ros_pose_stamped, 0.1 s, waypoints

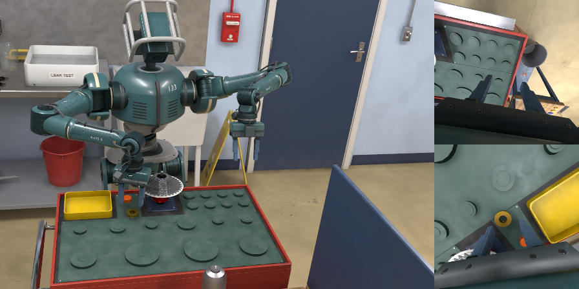R 478 -174 1014, 0 -1 -100, -50 -87 1, 54. L 468 227 1126, 26 -4 -97, 18 98 1, 61. Base. Camera 1816 -495 1898, -82 37 -43, 37 92 9
right_pose: {position: {x: 0.4784, y: -0.1740, z: 1.0139}, orientation: {x: 0.966, y: -0.258, z: 0.004, w: 0.006}}
right_gripper: {position: 0.0537}
left_pose: {position: {x: 0.4681, y: 0.2265, z: 1.1258}, orientation: {x: 0.091, y: 0.987, z: -0.009, w: 0.131}}
left_gripper: {position: 0.0606}
base: {forward: 0.0000, left: 0.0000, turn_left: 0.000}

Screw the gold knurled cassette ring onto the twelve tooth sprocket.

right_pose: {position: {x: 0.4875, y: -0.1729, z: 1.0173}, orientation: {x: 0.977, y: -0.214, z: 0.005, w: 0.010}}
left_pose: {position: {x: 0.4679, y: 0.2263, z: 1.1256}, orientation: {x: 0.092, y: 0.987, z: -0.009, w: 0.131}}
base: {forward: 0.0002, left: -0.0004, turn_left: -0.001}
